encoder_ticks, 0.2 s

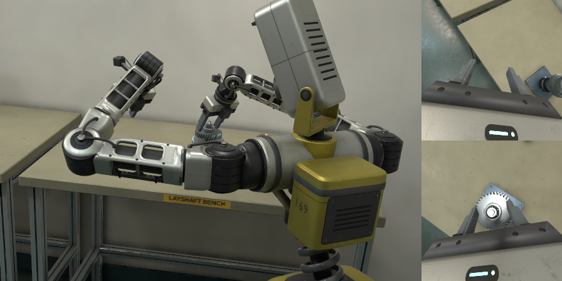R joints 89 9 -69 76 -119 89 47, 580 14 151, 49 13 -86, 26 -97 0, 63. L joints 89 66 -55 116 -112 101 55, 476 336 236, 63 17 -76, 26 -97 0, 70. Torso joints 331. Base. Camera -840 680 635, 85 -41 -32, -41 -91 8
3062,2155,1258,2913,694,3062,2579,63,3063,2801,1421,3364,776,3193,2672,70,331,0,0,2048

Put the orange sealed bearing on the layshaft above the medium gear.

3076,2150,1264,2905,703,3073,2576,63,3063,2802,1422,3365,777,3193,2672,70,331,0,0,2048
